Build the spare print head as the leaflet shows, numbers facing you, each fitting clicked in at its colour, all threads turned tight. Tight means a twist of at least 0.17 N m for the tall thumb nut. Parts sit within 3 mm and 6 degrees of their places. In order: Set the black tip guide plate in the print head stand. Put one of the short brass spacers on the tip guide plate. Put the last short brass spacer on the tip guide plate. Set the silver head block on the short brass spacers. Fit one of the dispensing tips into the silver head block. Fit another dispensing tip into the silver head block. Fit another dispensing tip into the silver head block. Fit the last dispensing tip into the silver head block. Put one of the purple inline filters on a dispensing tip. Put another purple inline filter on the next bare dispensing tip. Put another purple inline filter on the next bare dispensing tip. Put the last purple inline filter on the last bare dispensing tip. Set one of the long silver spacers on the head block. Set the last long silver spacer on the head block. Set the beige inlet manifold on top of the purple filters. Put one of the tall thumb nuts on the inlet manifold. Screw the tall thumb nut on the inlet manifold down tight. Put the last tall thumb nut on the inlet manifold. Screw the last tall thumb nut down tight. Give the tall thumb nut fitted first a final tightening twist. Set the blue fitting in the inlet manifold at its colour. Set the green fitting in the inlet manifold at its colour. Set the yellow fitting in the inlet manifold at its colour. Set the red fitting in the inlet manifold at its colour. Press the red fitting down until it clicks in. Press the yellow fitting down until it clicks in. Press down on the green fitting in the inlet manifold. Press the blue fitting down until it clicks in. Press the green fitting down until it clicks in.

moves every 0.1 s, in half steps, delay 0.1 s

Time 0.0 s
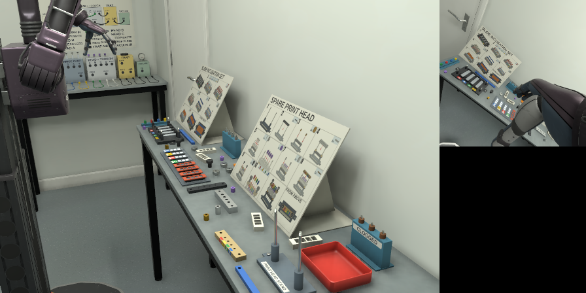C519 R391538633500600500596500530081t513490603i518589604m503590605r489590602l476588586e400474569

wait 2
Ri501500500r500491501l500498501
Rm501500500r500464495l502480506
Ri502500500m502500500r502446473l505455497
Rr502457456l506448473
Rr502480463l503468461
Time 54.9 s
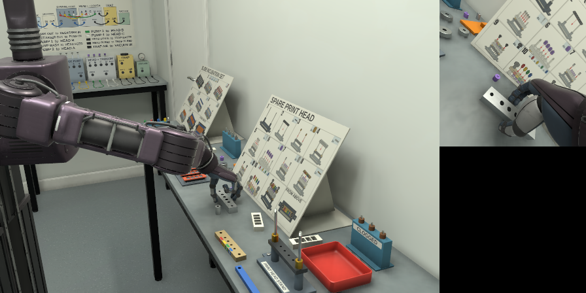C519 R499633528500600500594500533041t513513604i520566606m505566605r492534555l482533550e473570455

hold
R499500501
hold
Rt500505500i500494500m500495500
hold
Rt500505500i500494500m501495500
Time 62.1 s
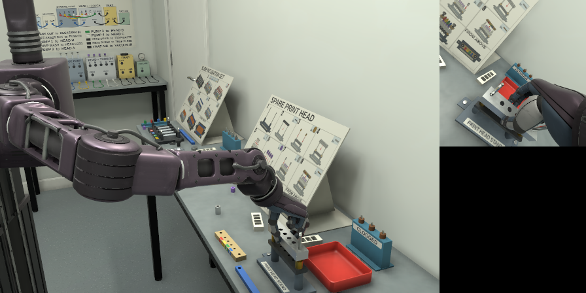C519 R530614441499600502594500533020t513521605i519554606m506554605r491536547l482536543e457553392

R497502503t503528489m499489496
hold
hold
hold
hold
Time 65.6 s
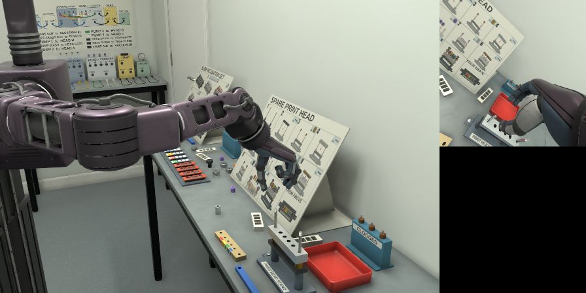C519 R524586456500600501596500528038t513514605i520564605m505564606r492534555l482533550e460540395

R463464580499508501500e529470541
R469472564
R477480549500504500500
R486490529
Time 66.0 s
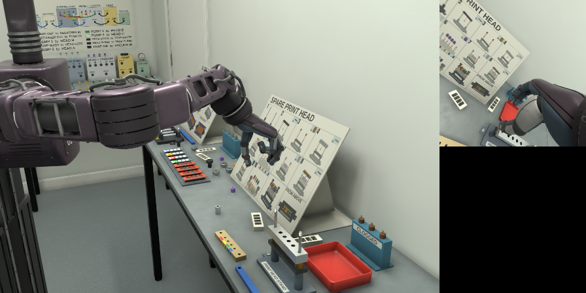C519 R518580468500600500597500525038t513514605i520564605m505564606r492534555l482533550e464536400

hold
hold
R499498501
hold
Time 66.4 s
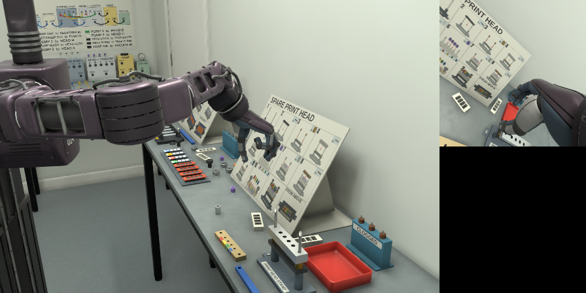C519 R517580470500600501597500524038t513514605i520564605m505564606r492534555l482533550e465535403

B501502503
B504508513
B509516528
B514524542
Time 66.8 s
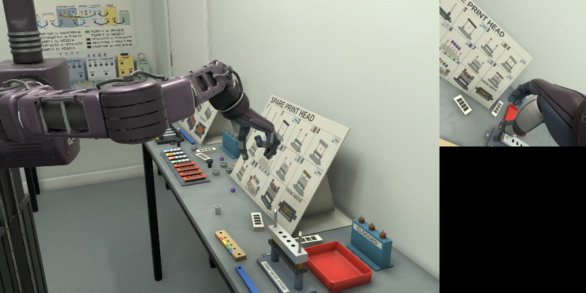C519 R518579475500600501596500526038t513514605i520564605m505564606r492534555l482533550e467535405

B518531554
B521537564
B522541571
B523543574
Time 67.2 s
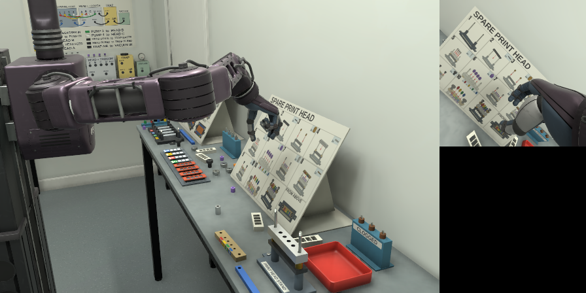C519 R524580513499600501591500542038t513514605i520564605m505564606r492534555l482533550e484535432

B523542574
B522540571
B520538566
B518533557
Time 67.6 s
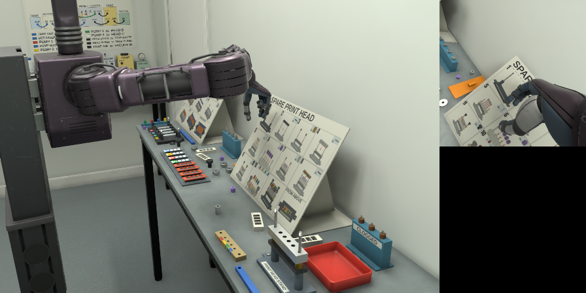C519 R522580563499600500579501561038t513514605i520564605m505564606r492534555l482533550e501535475

B515526545
B511519533
B506510518
hold
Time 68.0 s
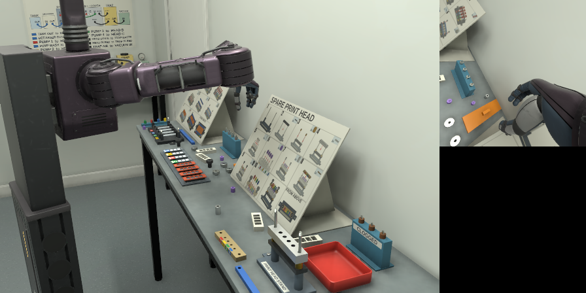C519 R516580591499600500571501570038t513514605i520564605m505564606r492534555l482533550e506535504

hold
hold
hold
hold
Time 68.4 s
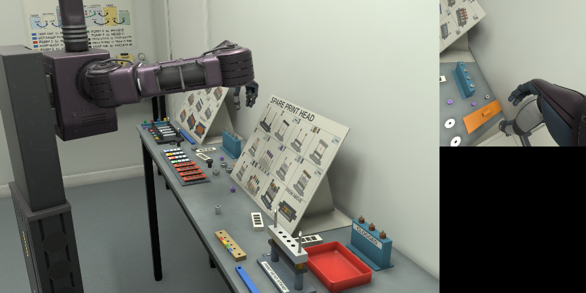C519 R516579590499600501571500570038t513514605i520564605m505564606r492534555l482533550e506535506

hold
hold
hold
R493510520
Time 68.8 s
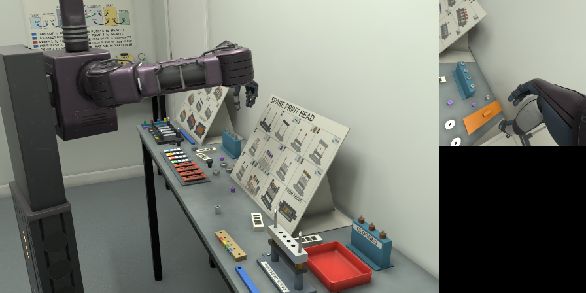C519 R516580591499600500571500570038t513514605i520564605m505564606r492534555l482533550e506535506

R491526541500502500500
R486542564500504500500
R485552579499506499500
R483560588499508499500
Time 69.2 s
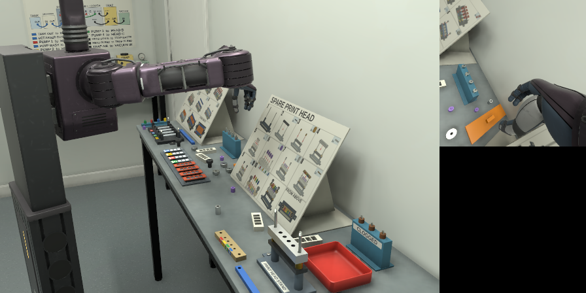C519 R515585599499600500572501569038t513514605i520564605m505564606r492534555l482533550e506538513

R482566593500508497500
R482568587501508499500e480536594
R484566574501506499500
R488562557501504499500
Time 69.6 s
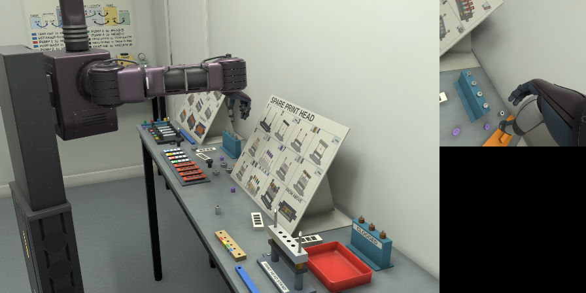C519 R512598616499600500576501565038t513514605i520564605m505564606r492534555l482533550e504544532

R490556539501504499500
R495544521
R497532511
R496518504
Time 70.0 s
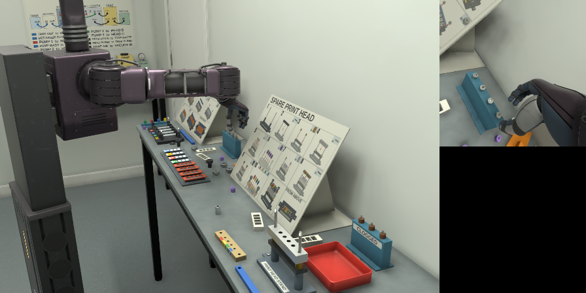C519 R511608623500600500577500564038t513514605i520564605m505564606r492534555l482533550e500551541

hold
hold
R499500499
hold
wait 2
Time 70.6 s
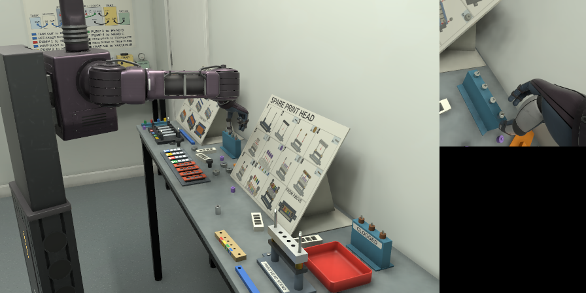C519 R511610623500600500577500564038t513514605i520564605m505564606r492534555l482533550e500553541

R497498500
R499498499
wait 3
R497516503499500499500
R496530504
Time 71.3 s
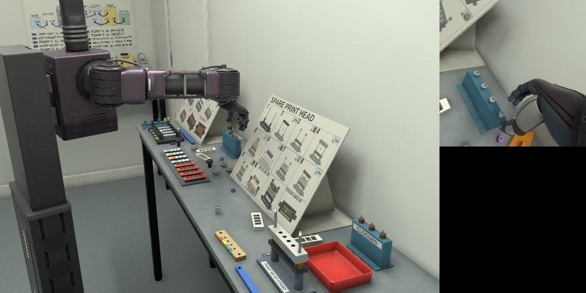C519 R511610623500600500577500564038t513514605i520564605m505564606r492534555l482533550e500553541

R494538503
R496530501
R496518501
hold
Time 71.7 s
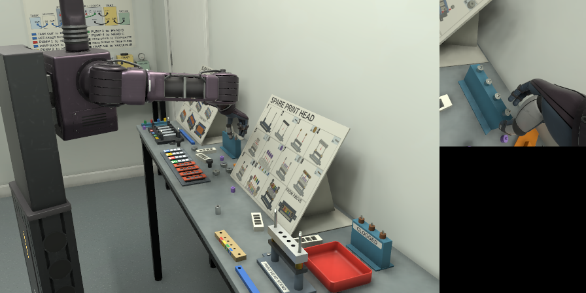C519 R511616624500600500577500564038t513514605i520564605m505564606r492534555l482533550e499556542

hold
hold
R497498500t500505500i500495500m500494500
hold
Rt500506500i500495500m500494500
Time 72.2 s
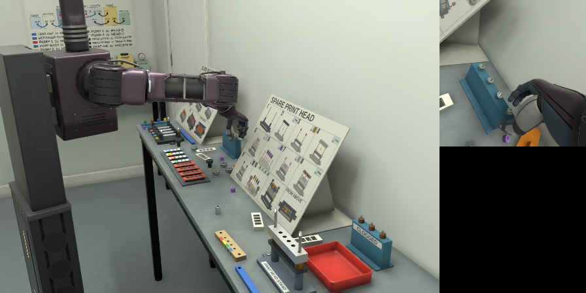C519 R510617624500600500577500564033t513516605i520562605m505562606r492534555l482533550e498557542

Rt500505500i500495500m500494500
Rt500505500i500495500m500494500
Rt499505500i500495500m500494500
Rt499505500i500495500m500494500
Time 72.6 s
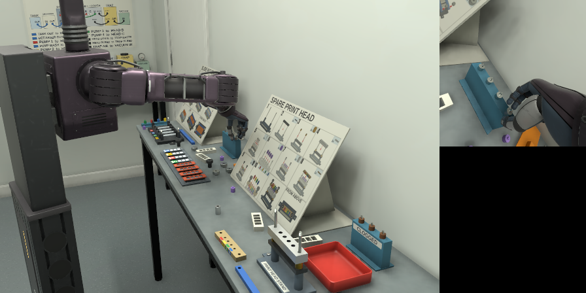C519 R510617624500600500577500564020t513522605i520556605m505554606r492534555l482533550e499557542

Rt500506500i500495500m500494500
Rt500506500i500495500
Rt500506500i500495500m500499499
Rt500501500i500495500
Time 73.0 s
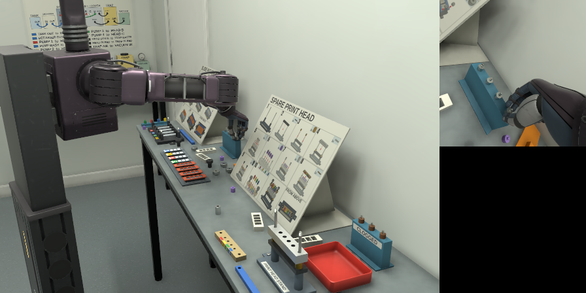C519 R511617624500600500577500564010t513528605i520550605m505551607r492534555l482533550e499557542

Ri500494499
Rt501507498i499498499m500496499
Rt501513496i499498498m500494498r500500498l501500498
R497488500t501510497i499500499m500496499e501486504
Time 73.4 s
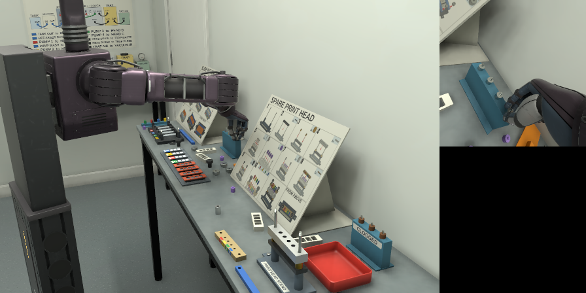C519 R510617624500600500577500564006t512529605i520547605m505549605r492534555l482533550e499557542

R497468500t501509497i499498499m500496498r500500497
R499444501i499497499m499495498l500500498
R497426500i499496499r500500498
R497416500r500500498l500500498
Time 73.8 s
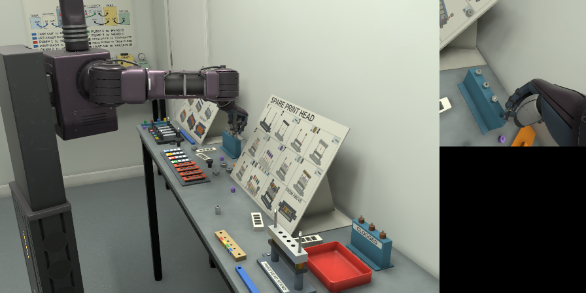C519 R510610624500600500577500564006t513531605i520548605m505549606r492534552l482533547e499553542

R497412497
R500418479t500508498r500501498l501501498
R502424455500498500500e516438455
R506434424e520430430
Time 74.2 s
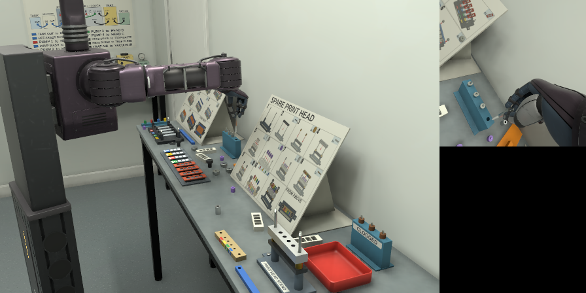C519 R511592620501600500577500564006t513530605i520548605m505549606r492534550l482534545e502542537

R509442400499498501500t500509497m500494498r500501499l500501499
R509452386499498501500t500511496i499496498m500494497r500501498
R511460382i499495498l500500499e511460379
R512468377499496499500m500493497l500500499e501462377
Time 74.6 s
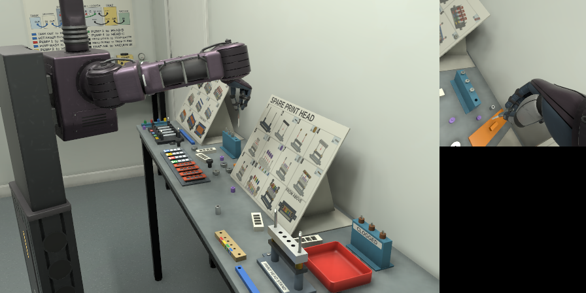C519 R513582599501600500576499565005t513531605i520548605m505549605r492535548l482535544e505533517

R511474376r499501499e493474374
R510478377499496501500
R511480376499496501500
R513482375499496501500
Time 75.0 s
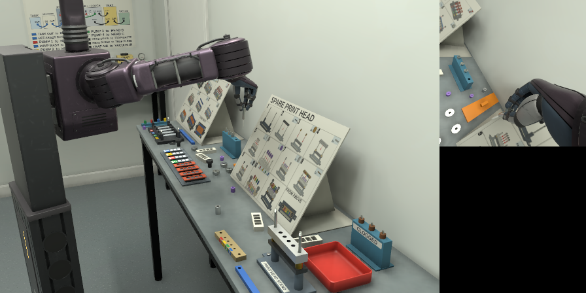C519 R516578579501600500575499567005t513531605i520548605m505549606r491536547l482535543e504529498

R511486373499496501500
R511486373
R511488376499496501500
R512488377
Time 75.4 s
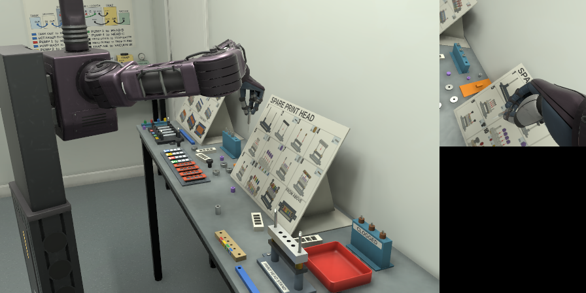C519 R519575554500600500573500568005t513531605i520548605m505549606r491536547l482535543e497534473

R512490377499496499500
R511492376499496499500
R513494375499496499500t499509497i500497499m500494497
R513494375499496501500t499510497i500496499m500493497
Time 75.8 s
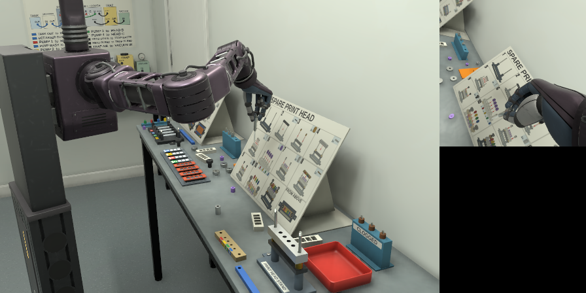C519 R521574530501600500571499570005t513531605i520548605m505549606r491536547l482535543e483542453

R512494377499496501500t499509497i500497499m500494497
R512496377499496501500t500511497m499493497
R512498377499496499500t500511496i499497499
R514500376499496499500e438514470
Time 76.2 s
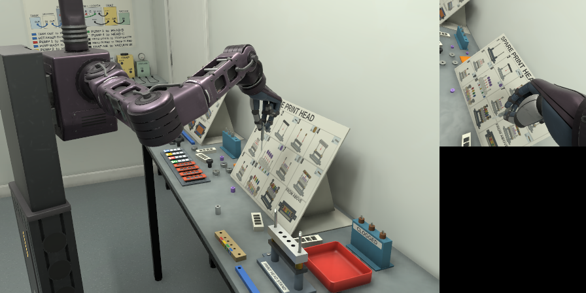C519 R524573505500600500569500572005t512531605i520547605m505549606r491536547l482535543e468549442

R512502377499496501500m500493496e444494475
R512504377499496501500i499496499e451480479
R514504379497496500500e461474484
R515506378499496499500
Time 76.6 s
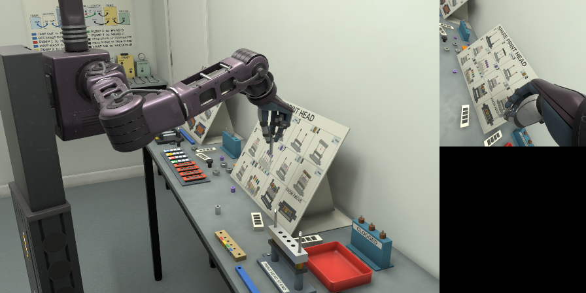C519 R527573481500600500567500574005t512531604i520547605m505549605r491536547l482535543e456549437

R514510376499496499500
R514516379
R512522380497496500500
R512528386
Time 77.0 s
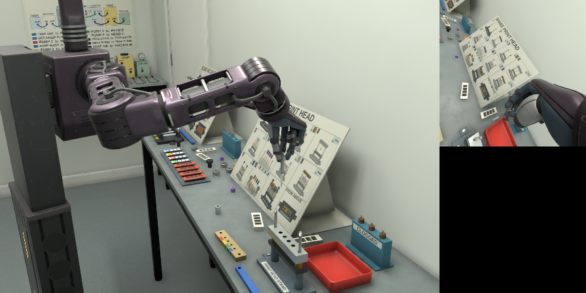C519 R530576456501600501566499575005t512531604i520547605m505549605r491536547l482535543e452547435

R512538394
R511548414
R510556442
R506554471
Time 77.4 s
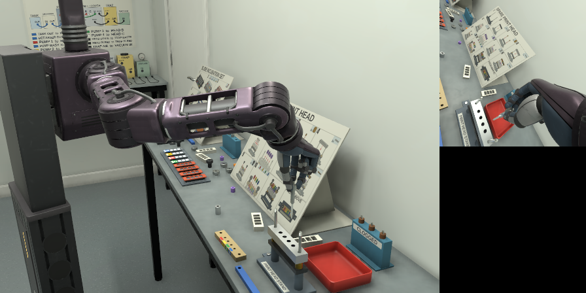C519 R532584436500600500565500576005t512531604i520547605m505549605r491536547l482535543e456548437

R502546490
R500530500t499507498i499498499m500494497
R500514503
Rm500494498
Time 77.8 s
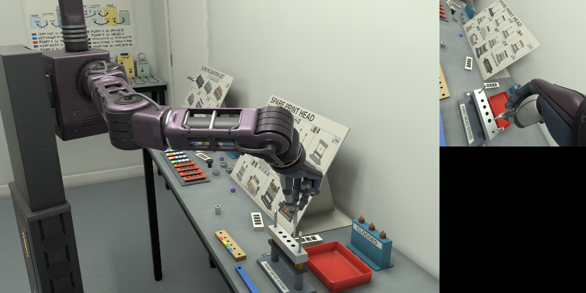C519 R533592434500600500565500576005t512530605i520547605m505549605r491536547l482535543e458549437

Rt500508498r500500501
hold
hold
hold
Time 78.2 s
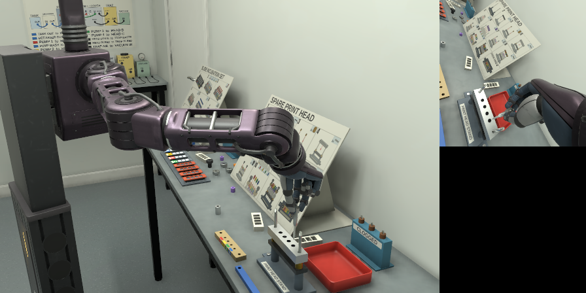C519 R533592434500600499565500576005t512530605i520547605m505549605r491536548l482535543e458549437

R498498504
R500498506
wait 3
R496504501500500497500
R492508500500500494500
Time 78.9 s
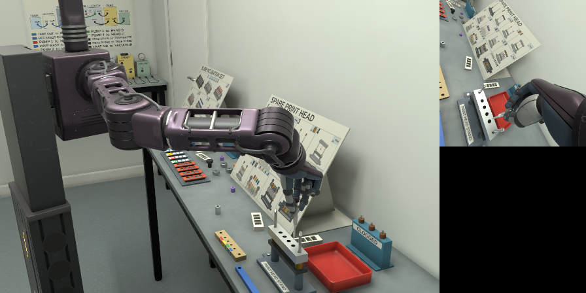C519 R533592434500600499565500576005t512530605i520547605m505549606r491536548l482535543e458549437

R492512500e493498495
R496512501e499490499
R500514503e504492502
R500516503e504500502
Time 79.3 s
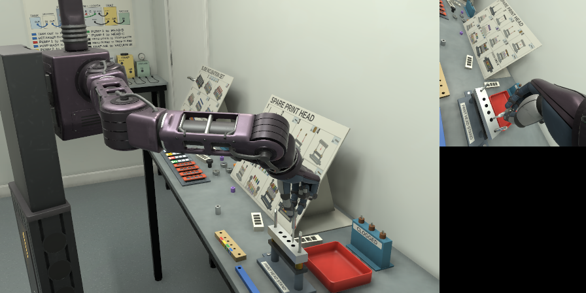C519 R532594434503600500565498576005t512530605i520547605m505549606r491536548l482535543e456548436

R500516503e503508503
R500518503e503506503
R500516503
R498518504
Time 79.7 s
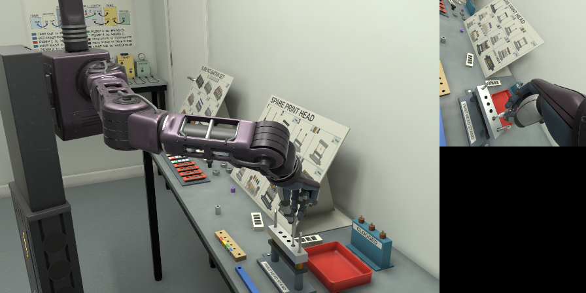C519 R532598434503600500565498576005t512530605i520547605m505549606r491536548l482535543e456549437

R498518504
R498516504
R500510503
hold
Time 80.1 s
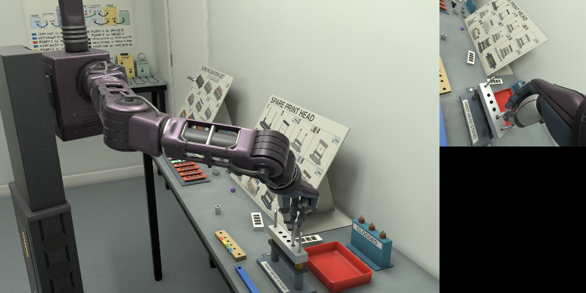C519 R532601434503600500565498576005t512530605i520547605m505549606r491536548l482535543e456550437

hold
hold
R499502501500500497500
R499508501
R499512501
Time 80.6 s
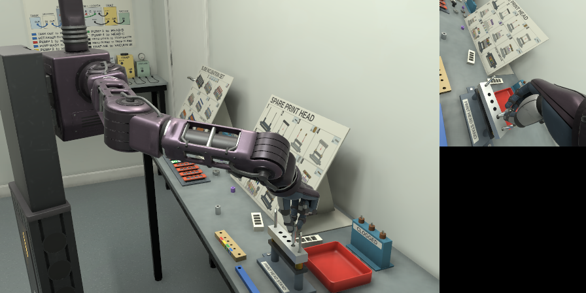C519 R532602434503600500565498576005t512530605i520547605m505549606r491536548l482535543e456550437

R500514503t501508498i500499500m500494497
R501522504
R498530504
R498530504
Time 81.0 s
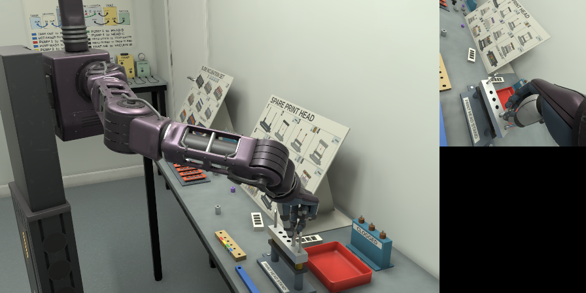C519 R532605433504600500565497576006t513530605i520548605m506549605r491536548l482535543e456551437

R498526504
R500516503
hold
hold
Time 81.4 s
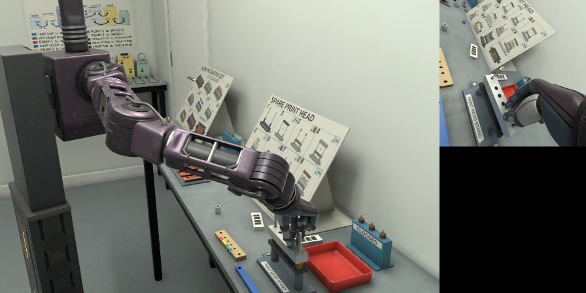C519 R532611434504600500565497576006t513530605i520548605m506549605r491536548l482535543e457552437

Rt500509497i499497499m499493497r500500499
Rt500511497
Rt500505498i500499499m500496498
Rt500499500i501500500m501500500r500500501
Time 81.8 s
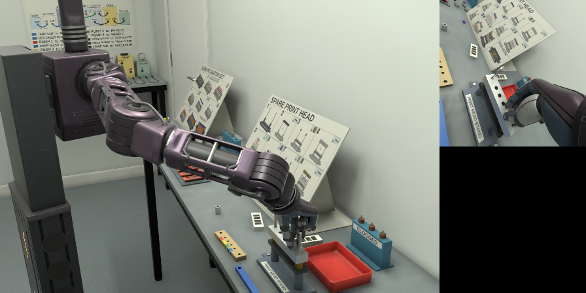C519 R532611434504600500565497576005t513530605i520547605m505549605r491536548l482535543e458552437

Rt500497500i500502500m501502500
Rt500495500i500505500m500504500
Rt500489500i501511500m500510500r500500502l500500501
Rt500489500i500510500m499510500r500500503l500499503
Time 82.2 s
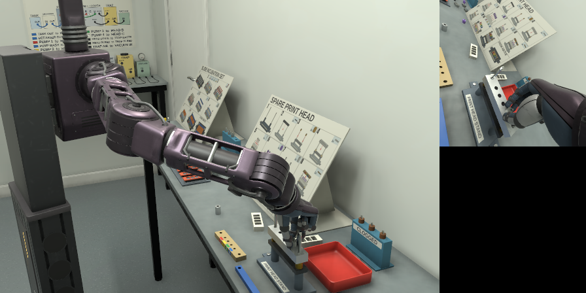C519 R532611434504600500565497576010t513528605i520550605m506551605r491536549l482535543e458552438

Rt499490499i499506500m500505500r500498505l500499502
Rt499497499l500499504
Rt500501500m500499500r500499503
Rt500503500r500500503l501499503
